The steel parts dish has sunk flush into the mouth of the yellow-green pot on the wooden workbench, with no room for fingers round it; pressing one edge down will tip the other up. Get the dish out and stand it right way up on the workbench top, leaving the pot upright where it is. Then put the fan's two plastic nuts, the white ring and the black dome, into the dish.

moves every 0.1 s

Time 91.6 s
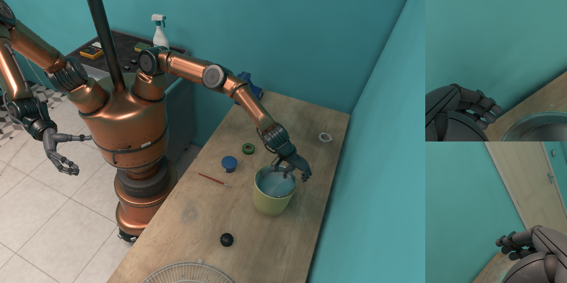C547 R413637375597524494493506400081t513490603i518589604m503590605r489590602e340584458 L575708404499600500402499518051t513494605i517429606m503431605r490431602e505647470

L502505499t500496500i500504500m500505500r500504500
L502505500500501500500t500495500i500504500m500504500r500504500
L501505500t500496500i500505500m500504500r500504500
L501505500t500495500i500505500m500504500r500504500
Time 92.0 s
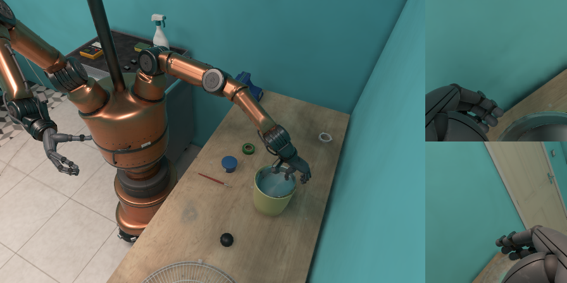C547 R413637375597524494493506400081t513490603i518589604m503590605r489590602e340584458 L576710404498600501402498520041t513489605i517434606m504437605r490436602e504650469

L501505500t500496500i500506500m500504500r500504500
L500505500t500495500i500506500m500504500r500504500
L500506500t500495500i500506500m500504500r500504500
L501506500t500495500i500505500m500504500r500504500
